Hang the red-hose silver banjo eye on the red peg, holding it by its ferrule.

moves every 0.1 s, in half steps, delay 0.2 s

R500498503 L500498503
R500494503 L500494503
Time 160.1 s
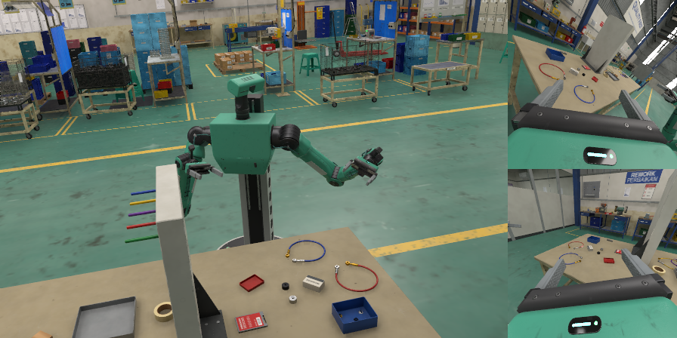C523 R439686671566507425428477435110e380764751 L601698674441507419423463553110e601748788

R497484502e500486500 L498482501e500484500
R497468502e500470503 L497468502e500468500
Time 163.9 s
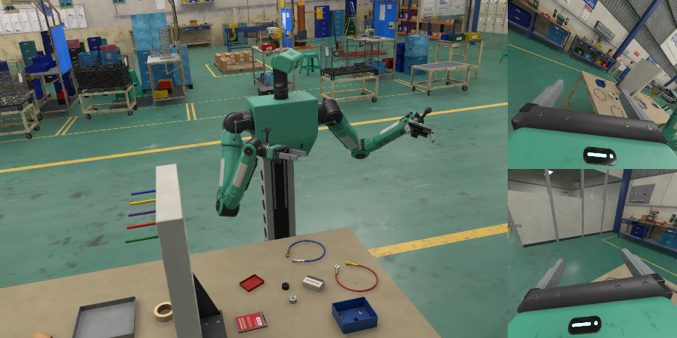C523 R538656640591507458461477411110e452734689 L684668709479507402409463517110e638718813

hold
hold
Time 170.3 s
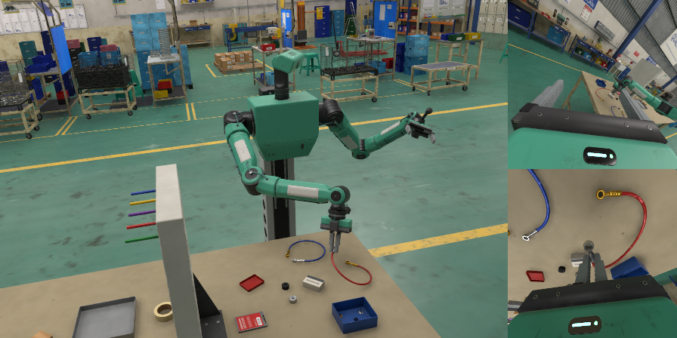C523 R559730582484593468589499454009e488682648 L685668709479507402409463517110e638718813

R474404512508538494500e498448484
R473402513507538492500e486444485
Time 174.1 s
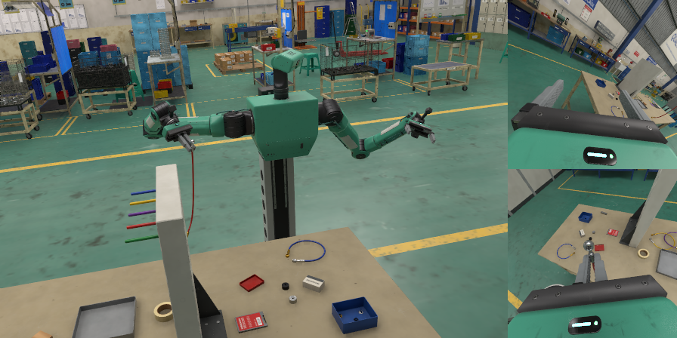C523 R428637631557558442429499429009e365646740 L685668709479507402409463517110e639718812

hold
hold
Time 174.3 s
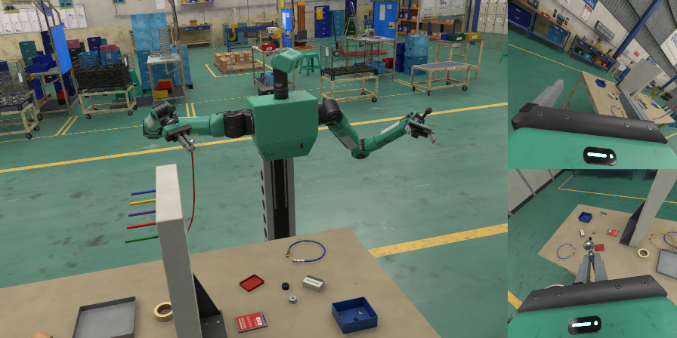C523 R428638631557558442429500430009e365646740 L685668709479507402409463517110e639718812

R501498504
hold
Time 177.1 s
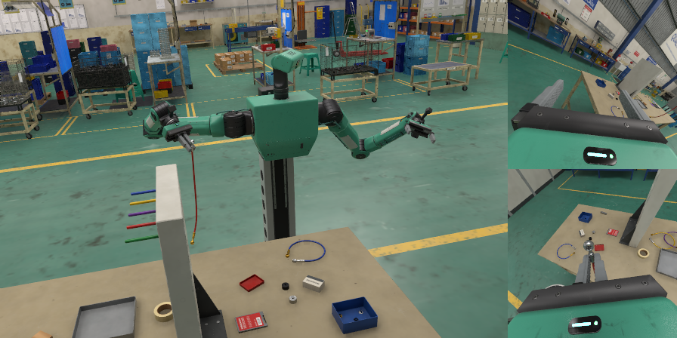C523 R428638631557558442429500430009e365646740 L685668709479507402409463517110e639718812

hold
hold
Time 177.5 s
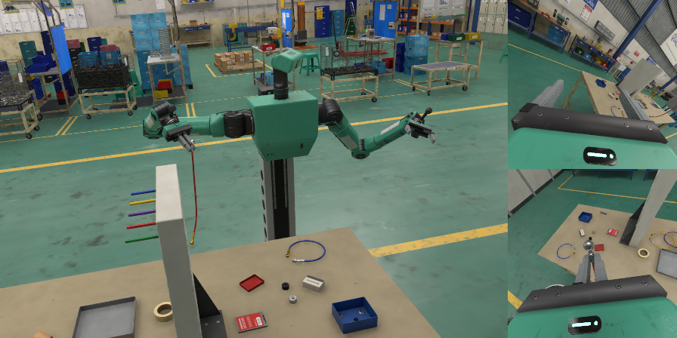C523 R428638631557558442429500430009e365646740 L685668709479507402409463517110e639718812

hold
hold
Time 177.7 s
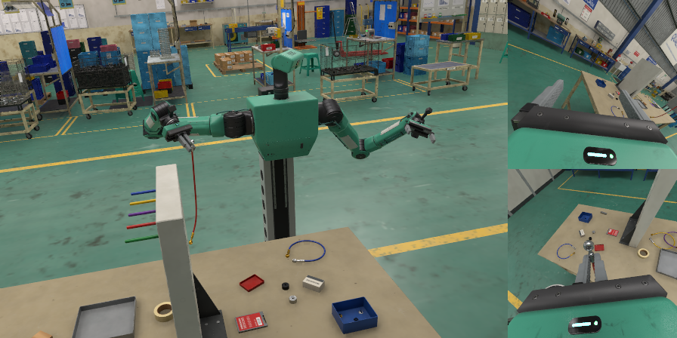C523 R428638631557558442429500430009e365646740 L685668709479507402409463517110e639718812

hold
B499497503
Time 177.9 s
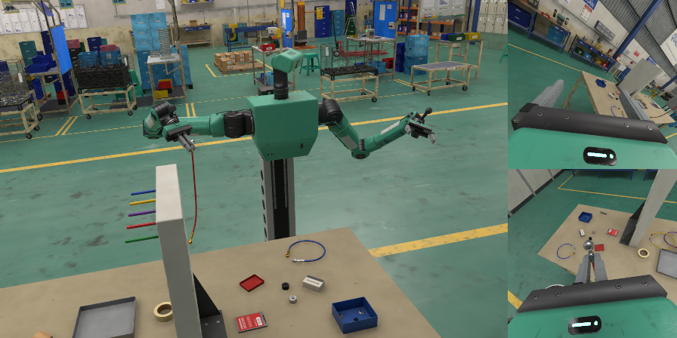C523 R428638631557558442429500430009e365646740 L685668709479507402409463517110e639718812

B497491506
B494485510
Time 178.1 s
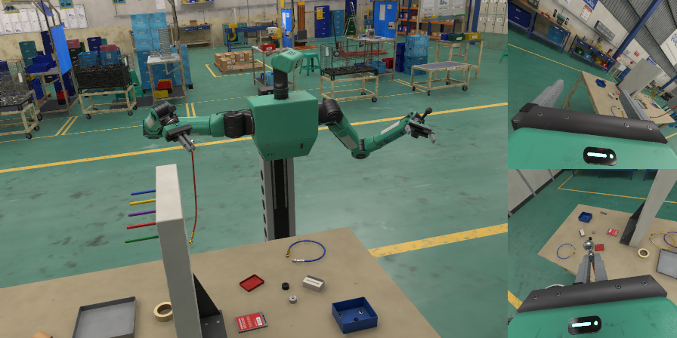C523 R428638631557558442429500430009e365646740 L685668709479507402409463517110e639718812

B492481514
B490476518
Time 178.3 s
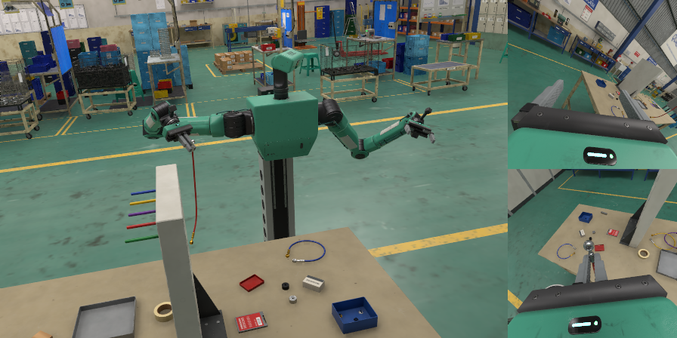C523 R429637630558558442430499429009e363646739 L684669710480507402409462516110e637718814

B488471521
B487466524
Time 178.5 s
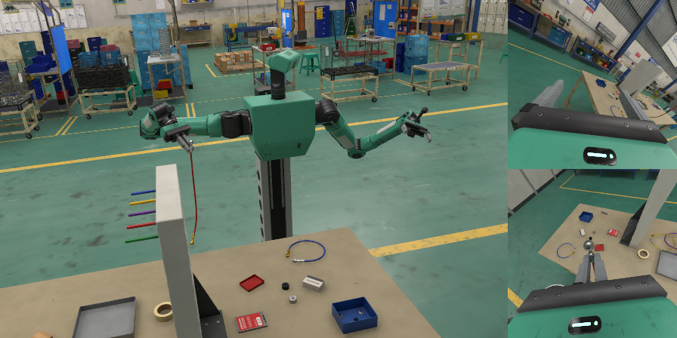C523 R427638629559558444431499428009e360646737 L681668714482507402408463514110e632718817

B485461528
B484457532
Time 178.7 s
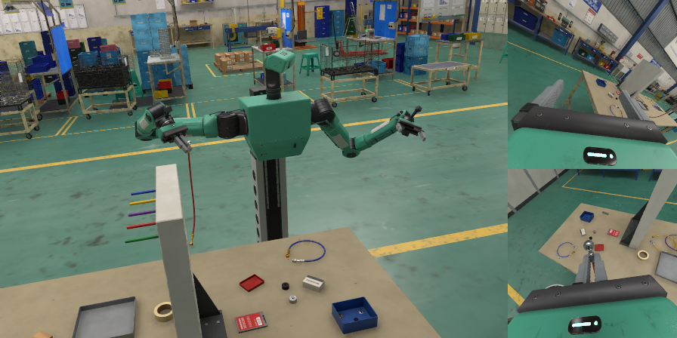C523 R425637628560558445433499426009e354646733 L676668720485507401408463512110e624718821

B482453535
B481449537
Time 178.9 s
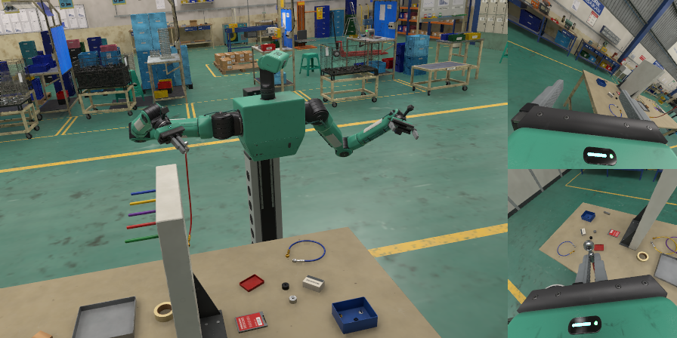C523 R422637625562558448436499423009e348646728 L670669728489507401408463508110e613718826

B479445540
B478442542
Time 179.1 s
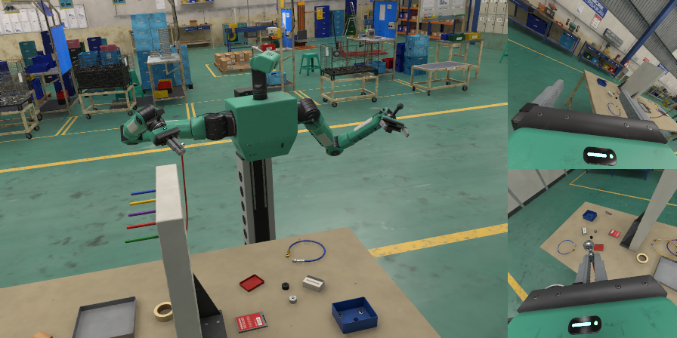C523 R419637622565558451440499420009e340646721 L661668737494507400407463503110e600718832

B477439544
B477435547
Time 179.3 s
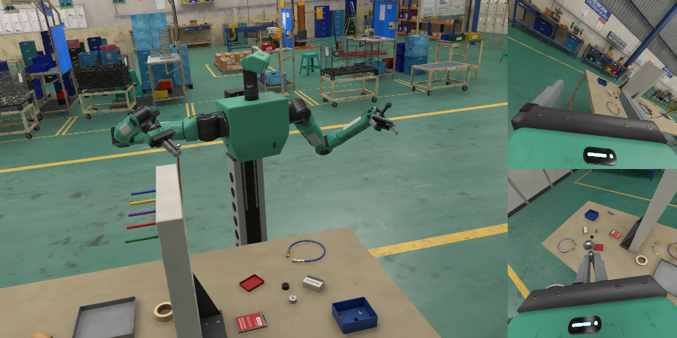C523 R416637619568558455445499417009e331646712 L651668747499507400407463498110e585718839

B476433548
B475431550
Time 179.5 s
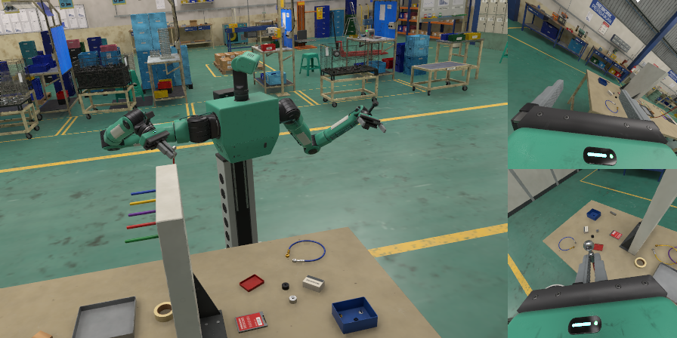C523 R412637614570558459450499413009e321646702 L639668757506507400408463492110e567718845

B474430551
B474428552
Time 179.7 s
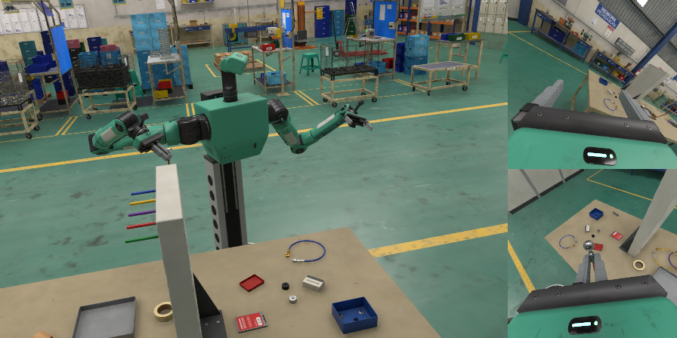C523 R409637609573558464456499410009e312646691 L624668768513507401408463486110e546718850

B474428552
B474427553
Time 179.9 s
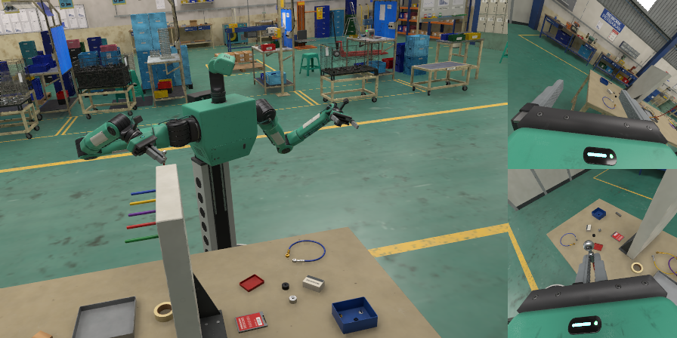C523 R405637603576558470463499407009e303646677 L609668778520507402410463479110e525718854

B474427553
B474427552
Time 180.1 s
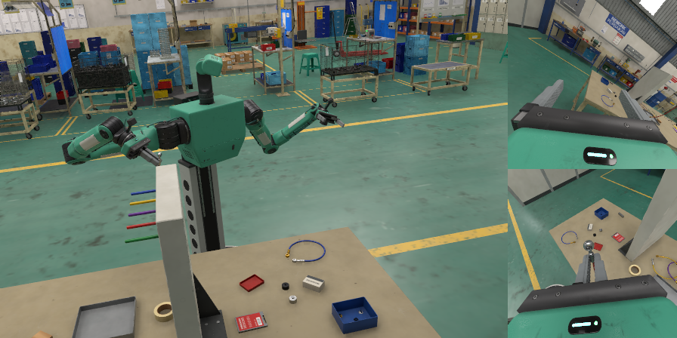C523 R402637598578558476470499404009e295646664 L592668787527507404411463472110e503718856

B474427552
B474429552
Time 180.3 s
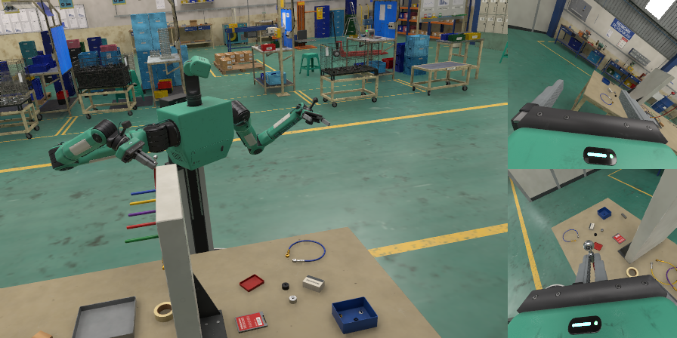C523 R400637591579558482478499402009e287646649 L574668794535507406414463465110e480718857

B475431551
R501498502 B476433548
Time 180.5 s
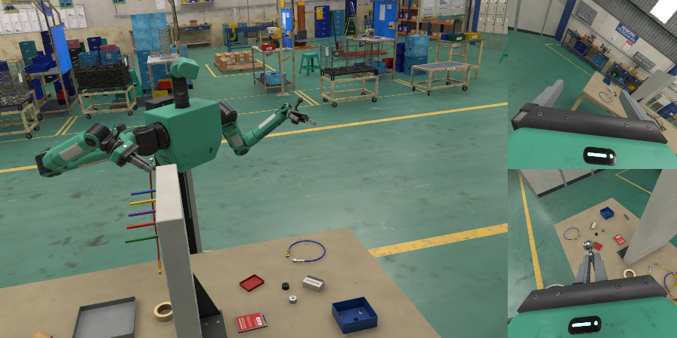C523 R398637585581558488485499401009e281646633 L556668800542507409417463459110e457718855

B476434547
B477438545
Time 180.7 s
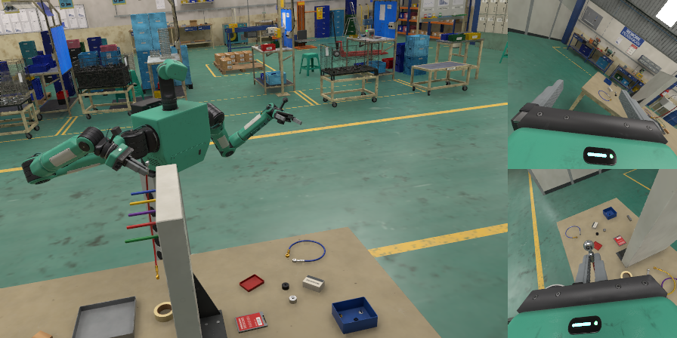C523 R396638578581558494493500400009e277646618 L538668805548507413420463453110e436718853

B478440544
B479443541
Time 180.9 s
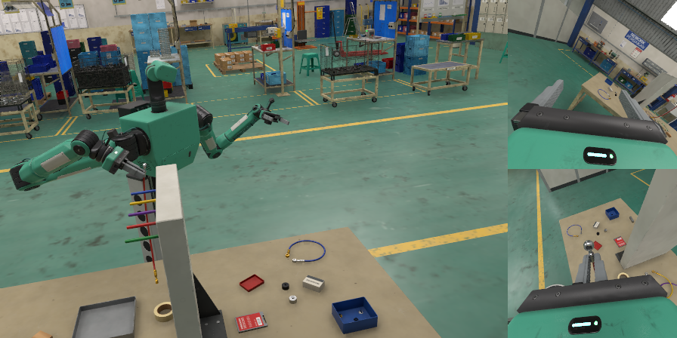C523 R395637572581558499500500400009e273646604 L521668808554507416424463447110e416718849

B480446539
B482451536
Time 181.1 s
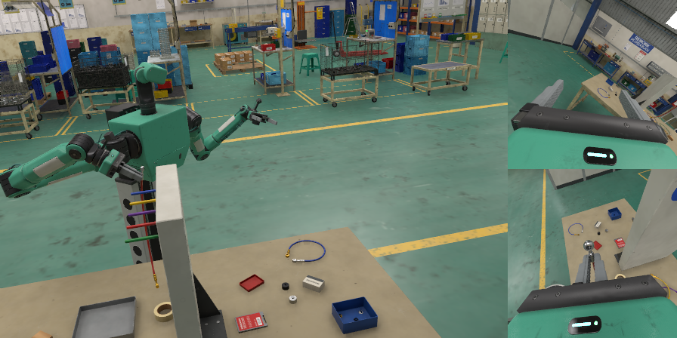C523 R395637566581558505506500400009e271646590 L505668810559507420427463443110e398718844

B483455533
B484459530
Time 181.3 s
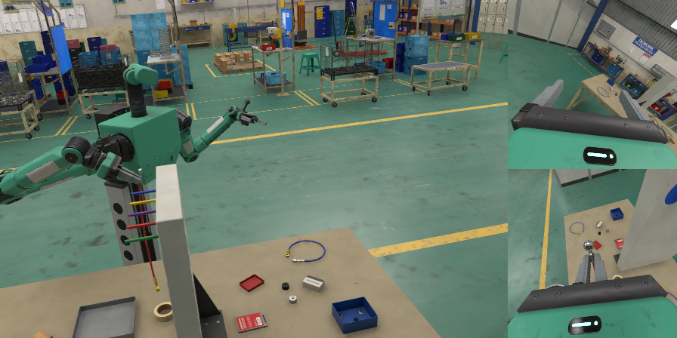C523 R394638561581558509512500401009e270646578 L491668811564507423430463438110e382718839

B486464526
B488469523
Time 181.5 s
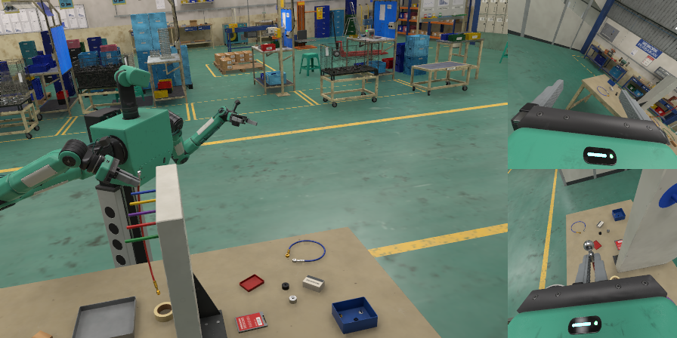C523 R395638557580558513517500401009e269646568 L479668811568507427434463435110e368718833

B490474519
B491479515
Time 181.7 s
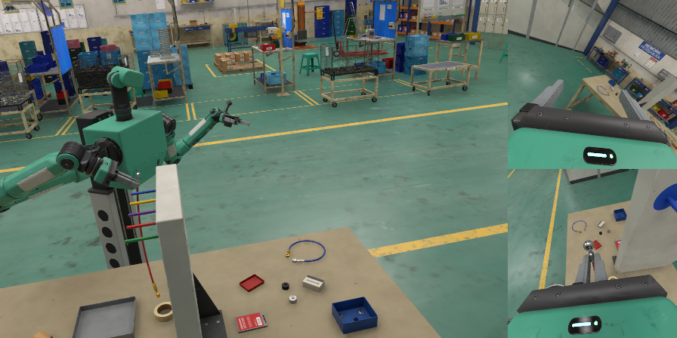C523 R395638553580558517521500402009e269646559 L469668811570507429436463433110e357718828

B493484512
B495489508
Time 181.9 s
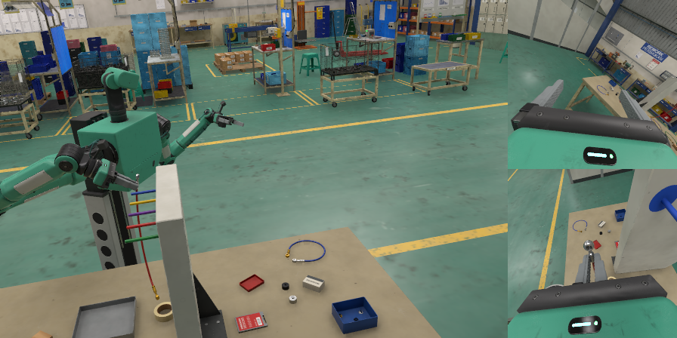C523 R395638551579558519523500403009e269646553 L462668810572507431438463431110e350718825

B498494504
hold
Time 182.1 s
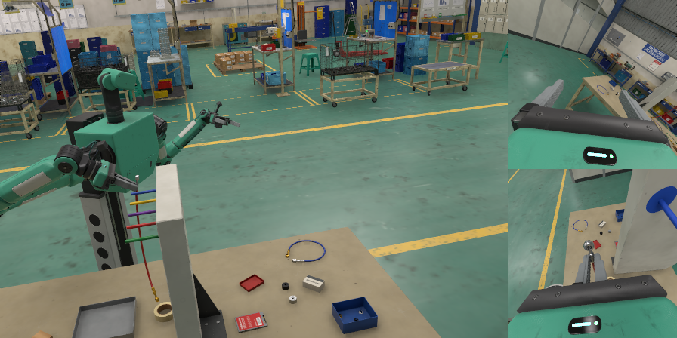C523 R395638549579558520525500403009e269646549 L457668810574507433439463430110e345718822

hold
hold
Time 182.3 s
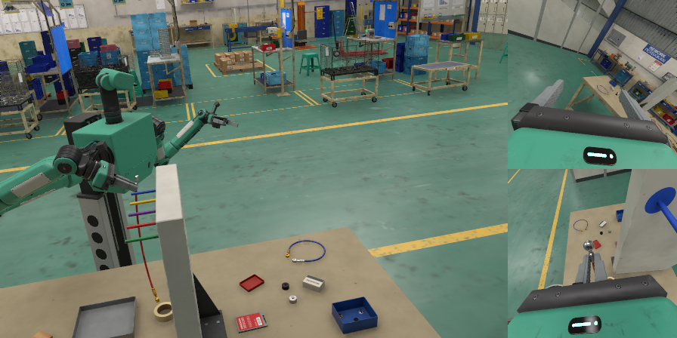C523 R395638548579558521526500403009e269646547 L455668809574507433440463429110e343718821

hold
hold
